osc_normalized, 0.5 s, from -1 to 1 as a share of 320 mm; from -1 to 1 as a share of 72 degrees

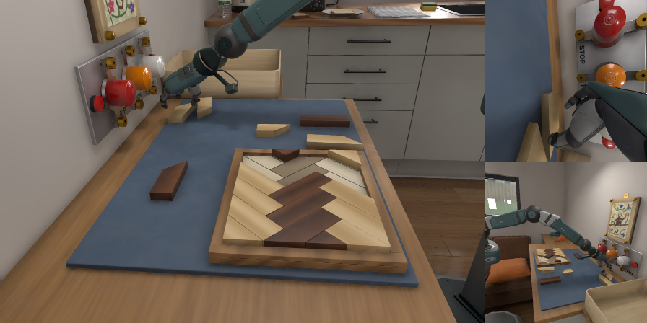R 675 -507 47, 2 -62 -79, 100 1 2, 39, tips 15 10 125, 15 84 126, 6 44 74. Base. Camera 773 446 382, -24 -85 -48, -96 28 -2

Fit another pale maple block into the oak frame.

[0.000, -0.001, -0.053, 0.000, 0.000, 0.000, 0.41, 0.000, 0.019, 0.000, 0.000, -0.026, 0.000, 0.000, 0.000, 0.000, 0.000, 0.000, 0.000]
